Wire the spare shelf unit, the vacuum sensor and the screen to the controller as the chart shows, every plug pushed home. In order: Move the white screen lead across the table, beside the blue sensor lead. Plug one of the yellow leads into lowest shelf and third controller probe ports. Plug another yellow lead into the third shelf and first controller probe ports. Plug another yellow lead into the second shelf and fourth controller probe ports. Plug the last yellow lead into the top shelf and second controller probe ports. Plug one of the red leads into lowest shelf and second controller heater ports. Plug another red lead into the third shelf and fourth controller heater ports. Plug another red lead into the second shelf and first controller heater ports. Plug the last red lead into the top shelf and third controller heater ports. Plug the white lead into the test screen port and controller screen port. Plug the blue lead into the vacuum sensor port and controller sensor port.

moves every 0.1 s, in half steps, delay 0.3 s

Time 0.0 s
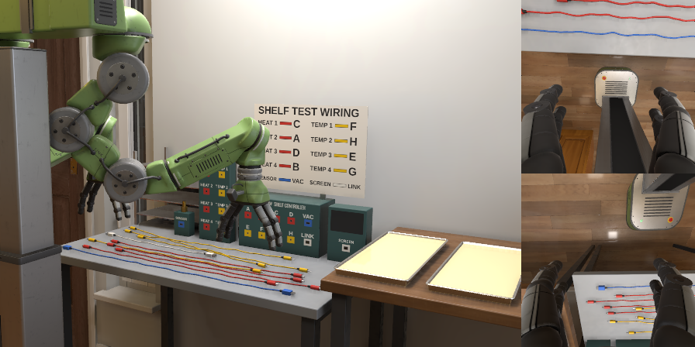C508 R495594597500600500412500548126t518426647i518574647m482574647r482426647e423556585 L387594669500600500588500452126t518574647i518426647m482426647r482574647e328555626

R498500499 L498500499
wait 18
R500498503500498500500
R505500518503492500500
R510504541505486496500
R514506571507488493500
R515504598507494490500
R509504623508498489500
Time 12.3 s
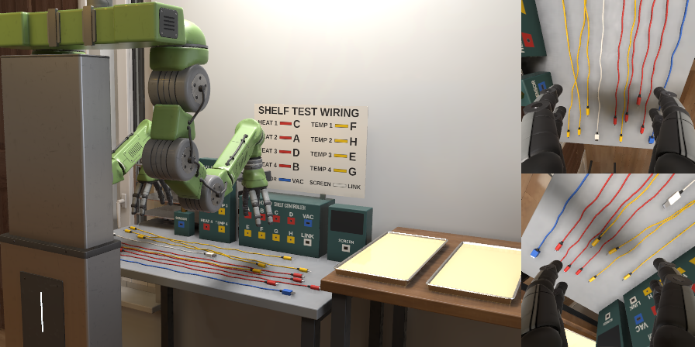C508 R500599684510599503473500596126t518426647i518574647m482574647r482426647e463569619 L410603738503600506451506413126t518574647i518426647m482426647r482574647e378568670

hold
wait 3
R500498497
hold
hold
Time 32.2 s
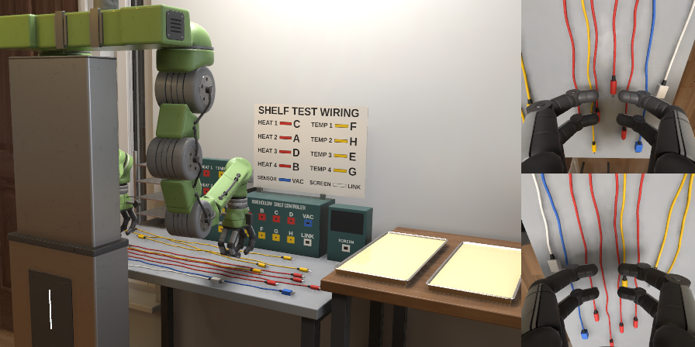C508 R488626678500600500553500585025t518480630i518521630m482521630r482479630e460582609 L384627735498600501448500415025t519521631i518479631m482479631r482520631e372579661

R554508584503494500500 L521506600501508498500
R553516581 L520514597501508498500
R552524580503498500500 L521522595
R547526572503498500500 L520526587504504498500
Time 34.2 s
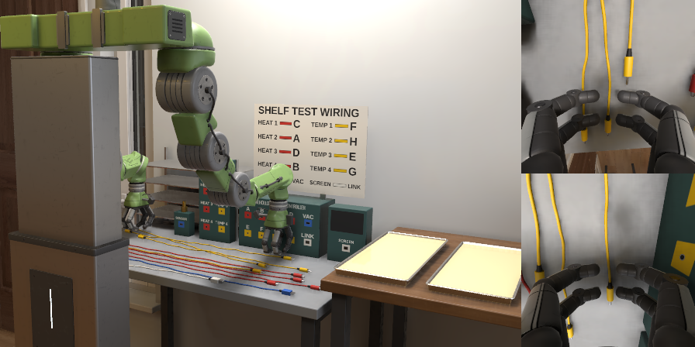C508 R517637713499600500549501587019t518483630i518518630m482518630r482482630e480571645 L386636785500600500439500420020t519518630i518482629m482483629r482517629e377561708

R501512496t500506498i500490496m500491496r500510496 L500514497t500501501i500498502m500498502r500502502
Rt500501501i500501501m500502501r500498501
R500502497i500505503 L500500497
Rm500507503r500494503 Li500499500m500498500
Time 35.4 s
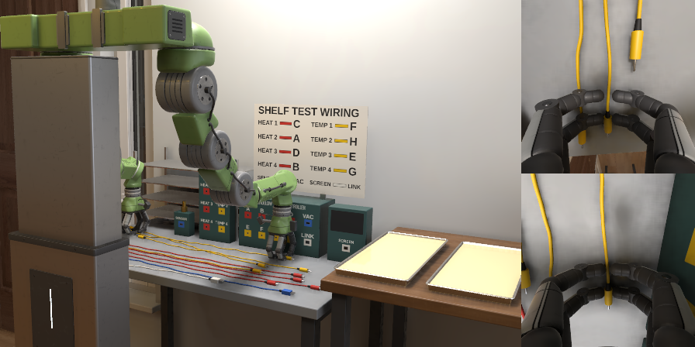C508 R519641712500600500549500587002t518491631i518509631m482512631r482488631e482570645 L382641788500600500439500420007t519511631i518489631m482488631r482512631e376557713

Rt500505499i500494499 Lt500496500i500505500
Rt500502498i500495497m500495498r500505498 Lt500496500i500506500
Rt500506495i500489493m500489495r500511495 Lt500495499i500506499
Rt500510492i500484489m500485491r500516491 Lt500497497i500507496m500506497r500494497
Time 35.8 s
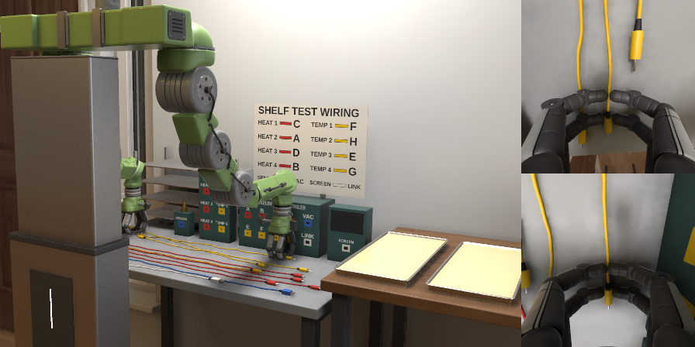C508 R519641712500600500549500587000t518492632i518508632m482513631r482487631e482570645 L382641788500600500439500420000t519509631i518492631m482487631r482513631e376557713

Rm500485491 Lt500493494i500512492m500512494r500488494
Lt500490492i500516488m500516491r500484491
hold
Li500515490m500514492
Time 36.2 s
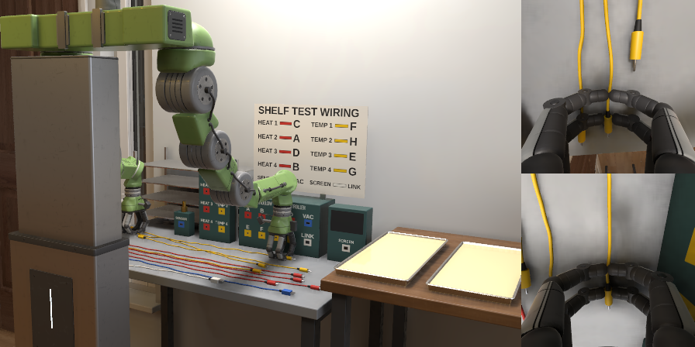C508 R519641712499600500549500587000t519493631i518507631m482511630r482489630e482570645 L382641788500600500439500420000t519508632i518493632m482488630r482512631e376557713

hold
hold
hold
hold
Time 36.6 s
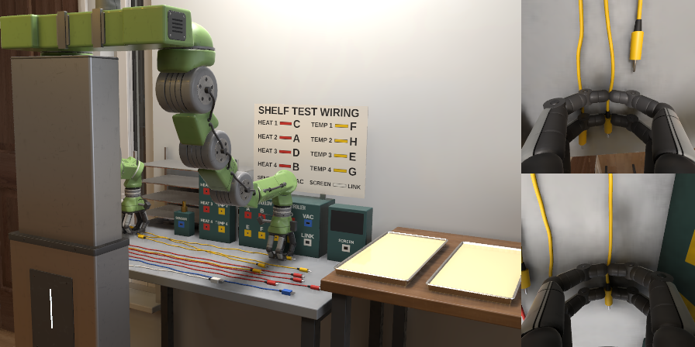C508 R519641712500600500549500587000t518493630i518506631m482511630r482489630e482570645 L382641788500600500439500420000t519507630i518494631m482489630r482511630e376557713

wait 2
R500490497 L501486496500502500500
R498482496500496500500 L502472494500506500500
R495474494500480497500 L505454482502520501500
R490474490500466497500 L514446463503536502500
R488476489500458497500 L536452442503546502500
R489480488500456497500 L559464429502548504500
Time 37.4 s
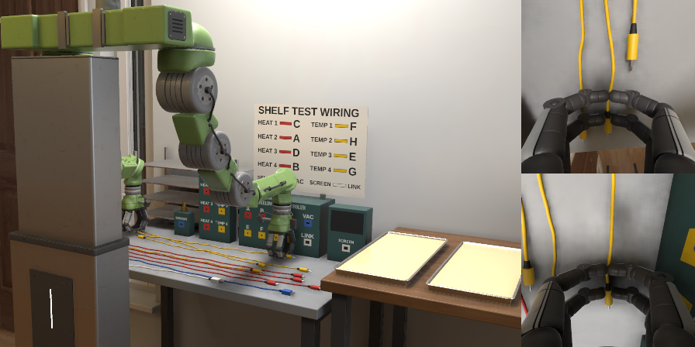C508 R519639712500600500547500588000t518493630i518506631m482511630r482489630e481571645 L382638787500600500437500422000t519507630i518494631m482489630r482511630e375558712

R489482488498456496500 L578476423500546503500
R488482489500456497500 L585482423500546503500
R486484492500456497500 L585486423502546501500
R483484493500456497500 L585486423502546501500
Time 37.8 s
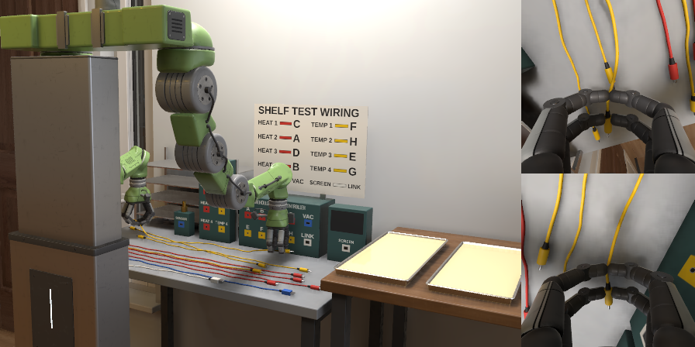C508 R517635710502600500519500598000t518493630i518506631m482511630r482489630e479572642 L391629776499600503416501446000t519507630i518494631m482489630r482511630e378567699

R479484495500456497500 L589488425502544501500
R478486497501456496500 L591490429502546501500
R476488500501456496500 L593496436503546500500
R473490503500456497500 L596498443503546500500
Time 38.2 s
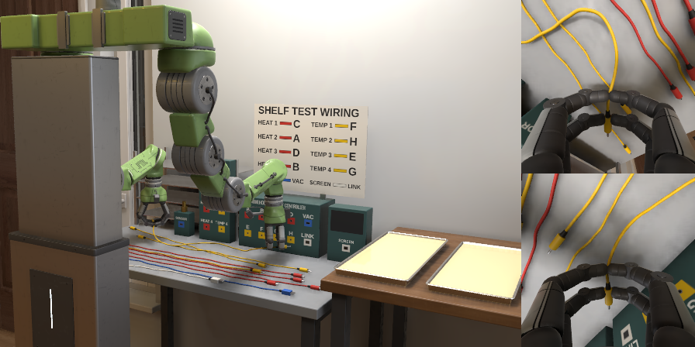C508 R513631708505600501483500599000t518493630i518506631m482511630r482489630e475574639 L411626759499600506402500479000t518508631i518494631m482489630r482511630e384573683

R473490508501456498500 L598504447503544500500
R474494509501456498500 L599506452504544498500
R481496513502456497500 L601508456504544498500
R487500515502456497500 L600508462502544497500
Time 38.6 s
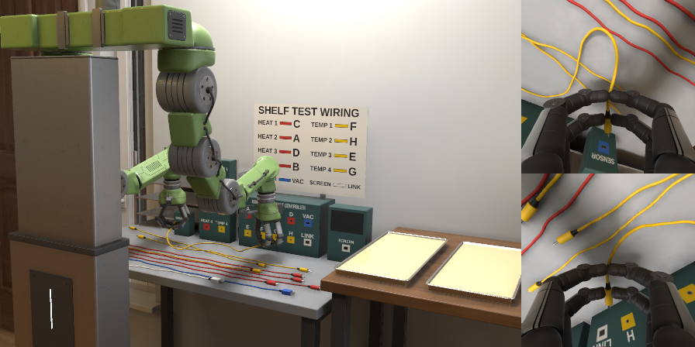C508 R509629709507600503457501590000t518493630i518506631m482511630r482489630e473574637 L428625748500600508400499507000t518508631i518494631m482489630r482511630e387574678

R497506522504456498500 L589512481502540497500
R505510528504456498500 L571518506502532497500
R511512530503462500500 L552518524502524497500
R512510525503468500500 L533516530501516498500
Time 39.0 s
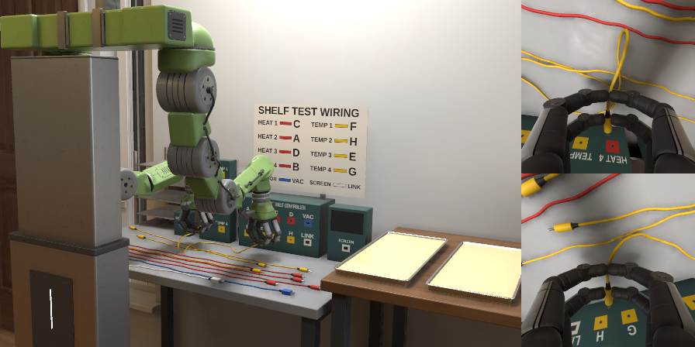C508 R505629713507600507428500570000t518493630i518506631m482511630r482489630e472574638 L451628740504599510409500541000t518508631i518494631m482489630r482511630e396573677

R509506516503480500500 L516508523501508498500
R504502508501490498500 L505502511501504498500
R499498502501496498500 L499498502
L497498500501500498500
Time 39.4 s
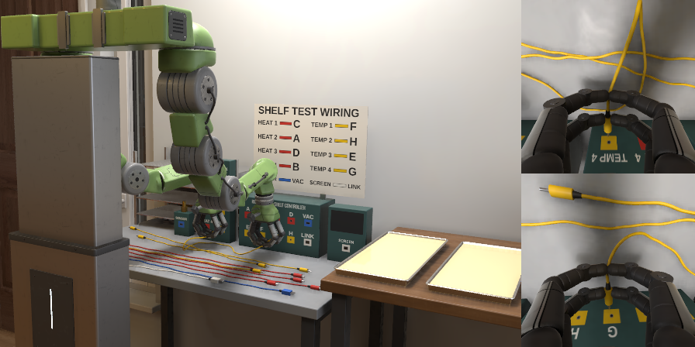C508 R507632718505599509415500552000t518493630i518506631m482511630r482489630e473573641 L459631745505599510414499552000t518508631i518494631m482489630r482511630e402570682

R498498499
L498500499
L498500499
hold
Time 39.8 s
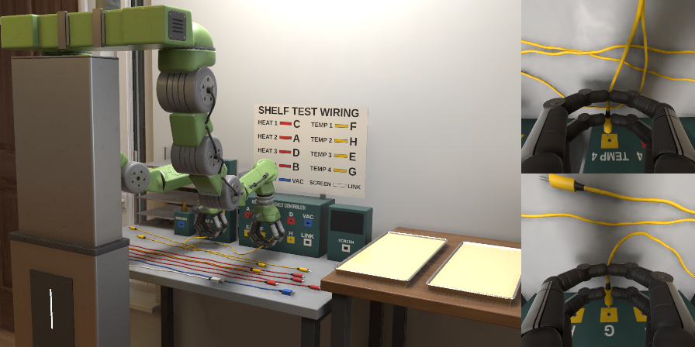C508 R508632719506599510413500550000t518493630i518506631m482511630r482489630e474572642 L460631746506599510415500553000t518508631i518494631m482489630r482511630e403569683

hold
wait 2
R497498498
L497498500
hold
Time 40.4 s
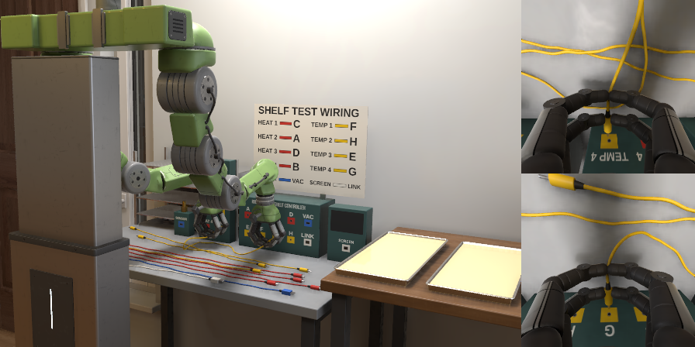C508 R508632719506599510413500550000t518493630i518506631m482511630r482489630e474572642 L460632746506599510415500552000t518508631i518494631m482489630r482511630e402569683

hold
hold
R505496506i500484490m500485491r500515491 L503498507500498500500i500516489
R510496514500498500500 L507498515m500515491
R510496517 L507498517500498500500t500489493
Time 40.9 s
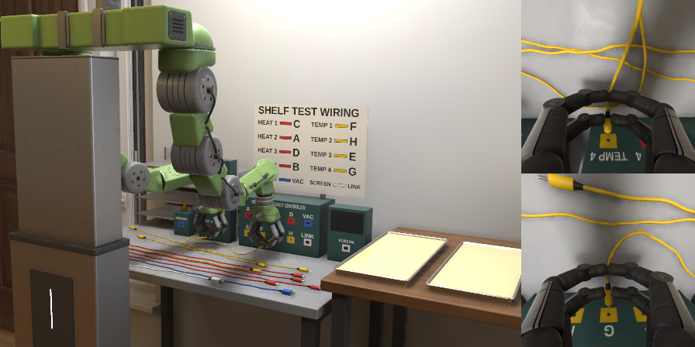C508 R508632719506599510413500550000t518493630i518506631m482511630r482489630e474572642 L459632746506599510415500552000t518508631i518494631m482489630r482511630e402569683

R506496512 L506498512r500485491
R506492509 L504494508
R504490508 L504490508
R508492513 L507492515
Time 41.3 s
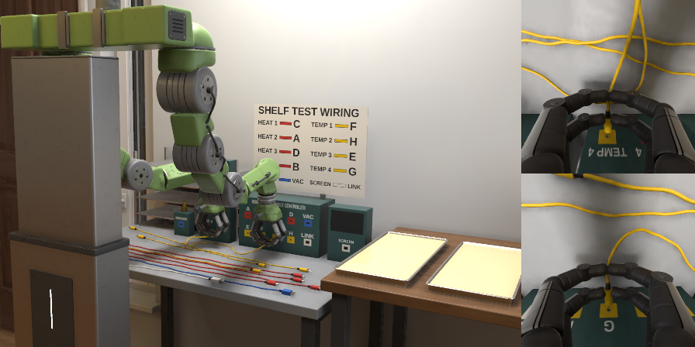C508 R510631722506599510413500549000t518493630i518506631m482510630r482489630e475570645 L461632749506599510414500551000t518508631i518494631m482490630r482511630e404567686

R509494518 L511494520
R511496520 L511496522
R511494522 L513494526
R512496521 L511494522
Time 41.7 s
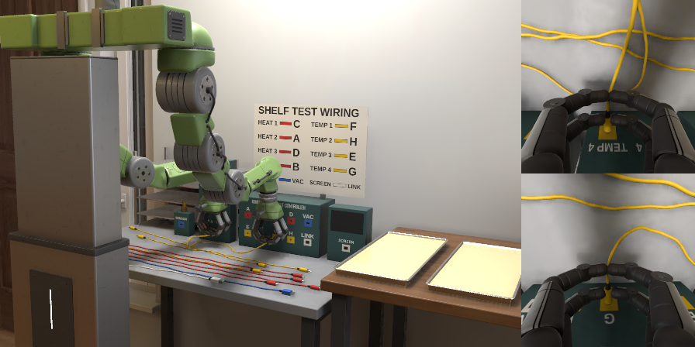C508 R511631724505599510413500549000t518493630i518506631m482510630r482489630e477569647 L462631750506599509414500551000t518508631i518494631m482489630r482511630e406565688

L509496518
R508496513
hold
hold
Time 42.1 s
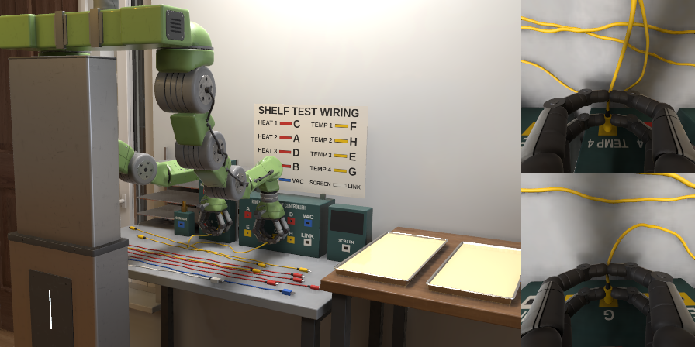C508 R511630725505599510413500549000t518493630i518506631m482510630r482489630e478567649 L463631752506599510414500551000t518508631i518494631m482489630r482511630e407564690

R504496505t500508494i500487491m500487492r500513492 L504496508t500491494i500514491m500513493r500488493
R500496500t500500497i500497495m500495496r500505496 L500498500500500500500t500499497i500504496m500505497r500496497
R500498497t500491500i500508500m500505500r500495500 L498498496t500508499i500492499m500495500r500505500
R496496492t500488501i500513501m500508501r500492501 L495496494t500511500i500487500m500492501r500508501
R489482478t500488501i500514501m500509501r500491501 L487484481t500511501i500486501m500491501r500508501
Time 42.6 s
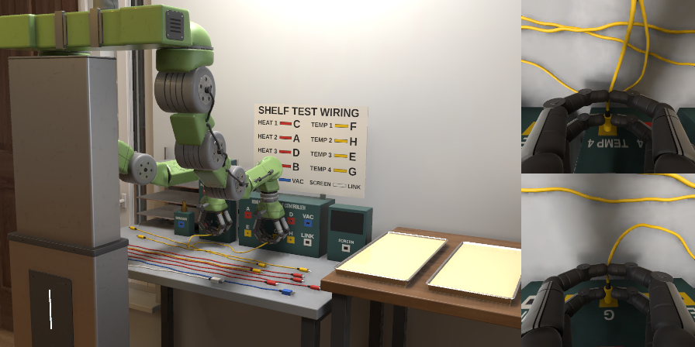C508 R511630725505599510413500549000t518493630i518506631m482511630r482489630e477567649 L463631752506599510414500551000t518508631i518494631m482489630r482511630e407564689

R483470459499502502500t500498501i500504501m500502501r500498501 L472472466500498500500t500506501i500492501m500494501
R482466449499518502500t500499500i500503500m500503500r500498500 L457464463500488500500t500501500m500498500r500502500
R485472448499534502500t500499500r500499500 L446468472497474500500t500501500m500499500
R493484458496546502500t500498500 L442480492496460502500t500499500
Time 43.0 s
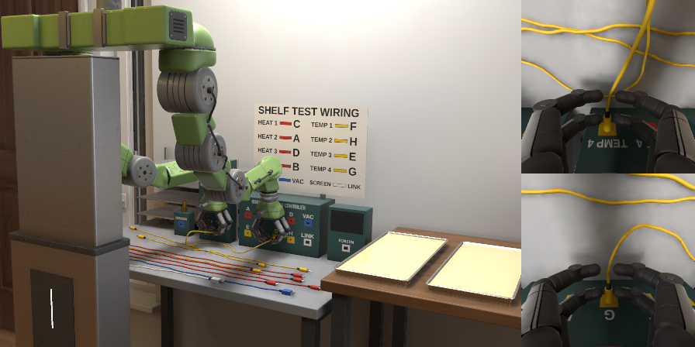C508 R510629723506599510413500549022t519481630i518518631m482518631r482481631e475570644 L461629750506599510414500551021t518519630i518482630m482482630r482518630e404567685

R499494470495550504500r500498500 L444492507495452504500t500501500i500499500r500501500
R504502476495554504500i500501500r500499500 L444498517495448504500
R507504480496554502500t500499500i500501500m500501500r500499500 L446498518494448501500
R506502477498554503500 L445498516496448499500
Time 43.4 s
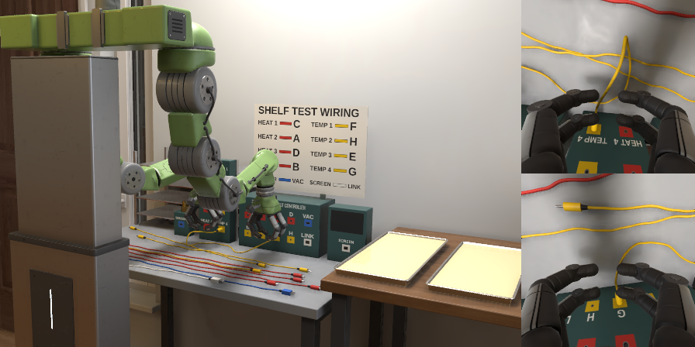C508 R508624714506599509424499565023t519480630i518519631m482520631r482481631e473573639 L452624745505599510407501537023t518520631i518481631m482480631r482519630e399570681

R506500475498552503500t500499500i500501500m500501500r500499500 L444496514497448500500m500499500r500501500
R507500473498552503500 L443496516497448500500
R508502474499552504500t500499500i500501500m500501500r500499500 L444496517496448499500t500501500i500499500
R511506474499554504500 L445498520496448499500
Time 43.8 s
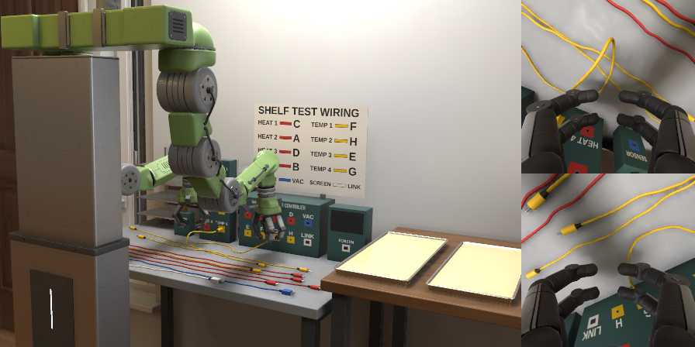C508 R510625709506600503459499591025t519479631i518520631m482521631r482479631e473574637 L439624749500600507400501496025t518521631i518480631m482480631r482520630e394571682

R513510470499554504500 L445498523496450499500i500499500m500499500
R516512467500552503500 L445500520496450499500
R516514463500552503500 L445502520497450500500i500499500r500501500
R519518455500552503500 L442510520498448499500
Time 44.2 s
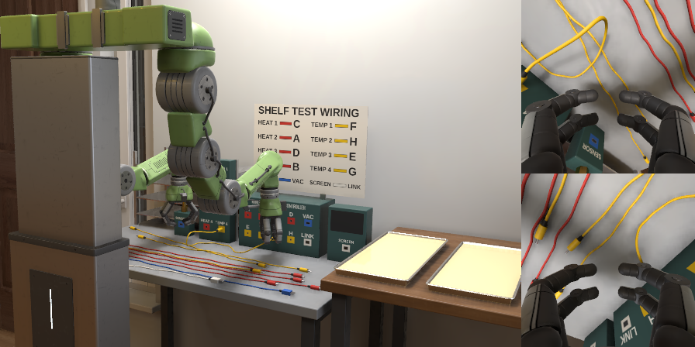C508 R511625704504600501491499600027t519478631i518521631m482521631r482479631e474575636 L429623753499600505407501464026t518521630i518479631m482479631r482521630e391571684

R523524450500552503500 L444520522497450498500
R523526450500546503500 L451536517497458498500
R520522458500540503500 L462548513498468499500
R512514472500526503500 L477540506501480498500
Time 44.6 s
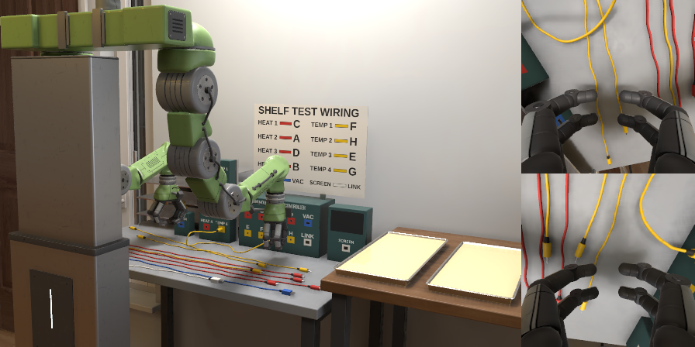C508 R515628697502600500528499596027t519478631i518521631m482522631r482478631e474577631 L418624757499600502426500433027t518521630i518478631m482478631r482522630e387572686

R508508486500512500500 L489522502503490500500
L496506499
R500500497500502500500 L498502499500500500500
L498498499
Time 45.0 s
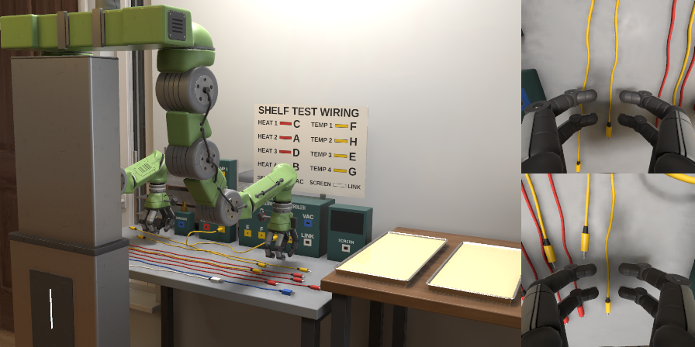C508 R519633689500600500555500584027t519478631i518521631m482522631r482478631e474580626 L410633760500600500445500416027t518521630i518478631m482478631r482522630e384574688

R498498499500500500500
hold
hold
R520506485t500501500i500499500m500499500r500501500 L479506510500502500500t500499500i500501500m500501500r500499500
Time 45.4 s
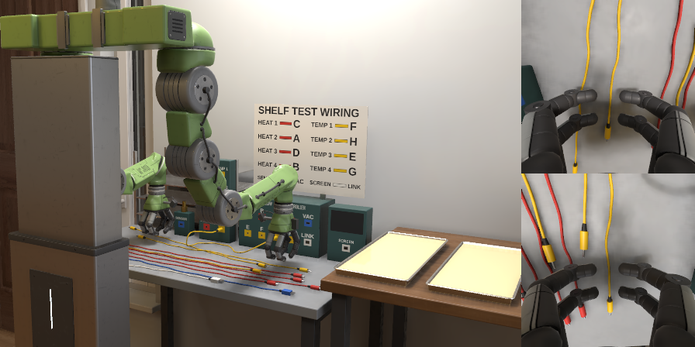C508 R519634688500600500556500583027t519478631i518521631m482522631r482478631e474580626 L409634760500600500446500416027t518521630i518478631m482478631r482522630e384574688

R541512470t500504499i500495498m500495498r500505498 L458512522500504500500t500497499i500505498m500505498r500495498
R550516464t500503500i500497500m500498500r500502500 L448516529500504500500t500498500i500503500m500502500r500498500
R547518467t500502499i500496498m500497498r500504498 L452518527502504501500t500498499i500503499m500503499r500497499
R533520477t500505498i500492497m500492497r500508497 L467518519503504500500t500495498i500507497m500507497r500493497
R516520487t500499500i500499500m500499500r500501500 L483518507t500501500i500501500m500501500r500500501
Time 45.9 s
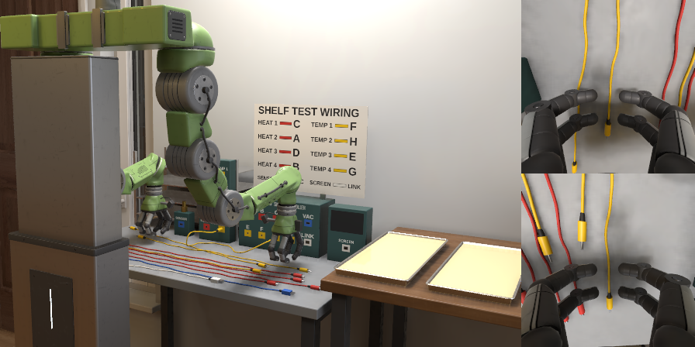C508 R525635685500600500555500583023t519481630i518519630m482519630r482481630e477580625 L404635763500600500444500417023t518520630i518480630m482481630r482520630e382573690

R505518493t500502499i500495499m500495499r500505499 L494518501t500498500i500505499m500505499r500495499
R501516496t500498501i500504502m500503502r500496502 L497516498t500501502i500497502m500497502r500503502
Rt500499501m500503502 Lt500500501r500502501
R498502499r500496502
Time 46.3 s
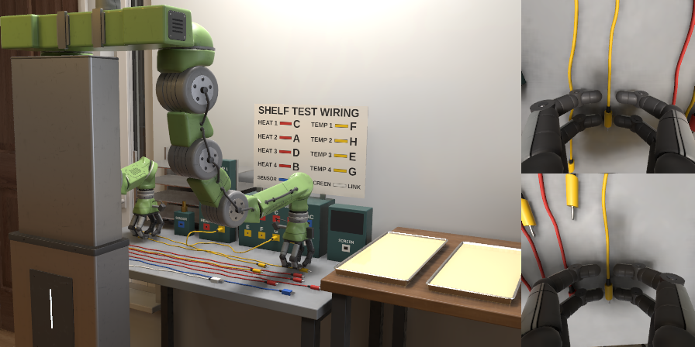C508 R531640681500600500555500583016t519483629i518514629m482515629r482485629e478580624 L398640767500600500442500418017t518518629i518484629m482484629r482516629e380573692

hold
Rt500504501i500498501m500498501r500502501 L498500499t500497501i500502501m500502501r500498501
Rt500506500i500496500m500496500r500504500 Lt500495500i500505500m500505500r500496500
Ri500495500m500495500r500505500 Lr500495500
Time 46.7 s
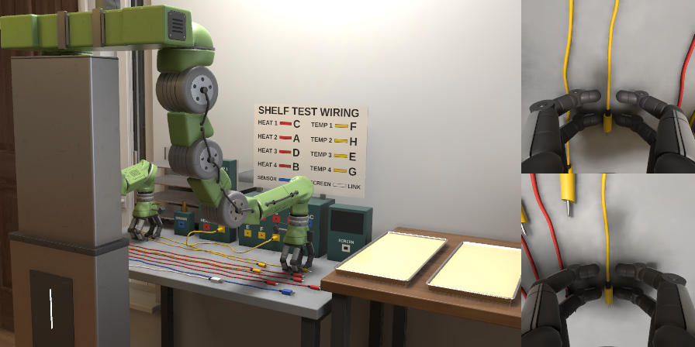C508 R531641681500600500555500583019t519482630i518517630m482517630r482483630e478580624 L398641767500600501442501418019t518517630i518483630m482483630r482518630e380573692

Rt500504500i500495500m500495500r500505500 Lt500496500i500505500m500505500r500495500
Ri500495500m500495500r500504500 Li500505500m500505500r500495500
Rt500502500i500495500m500500501r500499500 Lt500498500i500505500m500505500r500498500
Rt500503500i500495500m500501500r500499500 Lt500497500i500505500m500499500r500501500
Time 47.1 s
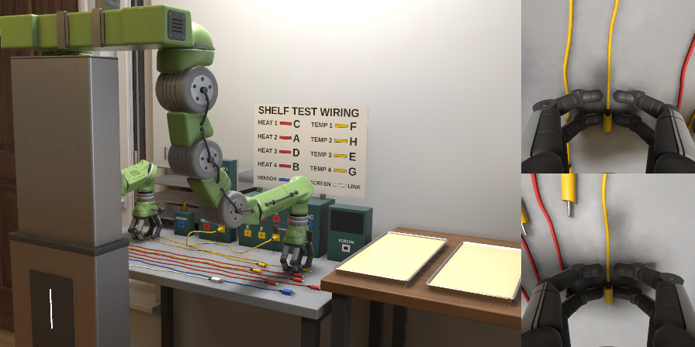C508 R531641681500600500555500583010t519488630i518513630m482513630r482486630e478580624 L398641767500600501442501418010t518513630i518487630m482487630r482514630e380573692

Rt500504500i500495500 Lt500497500i500505500
Rt500504500i500495500 Lt500496500i500505500
Rt500504500i500495500 Lt500496500i500505500
Rt500504500i500494500 Lt500496500i500505500
